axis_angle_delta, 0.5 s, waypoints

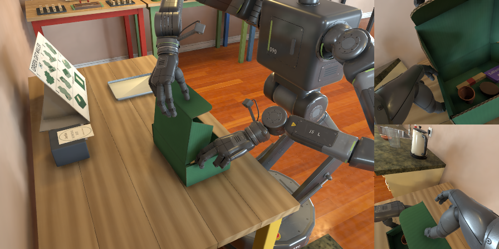R 512 91 1041, -22 27 -94, 78 62 0, 77, tips 17 1 124, 24 93 125, 6 93 125, -10 40 66, -22 39 59. L 438 170 857, 33 -25 -91, -94 -5 -32, 74, tips 15 -4 124, 26 -97 124, 6 -90 125, -10 -41 64, -22 -39 59. Base. Camera 783 714 1463, -35 -73 -59, -90 43 -1

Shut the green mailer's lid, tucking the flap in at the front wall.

right position: -5.5 -0.3 -3.3; rotation: -0.35 -0.63 -0.70 0.2; gripper: 8.5; thumb: -0.3 -0.5 0.0; index: 0.0 0.3 0.0; middle: 0.0 0.3 0.0; ring: 0.0 0.0 0.0; little: 0.0 0.0 0.0
left position: -0.1 0.1 -0.9; rotation: 0.19 0.98 0.11 2.2; gripper: 7.1; thumb: 0.0 0.0 0.0; index: -0.3 0.8 0.1; middle: 0.0 0.0 0.0; little: 0.0 0.0 0.0
base: 0.0 0.0 0.0
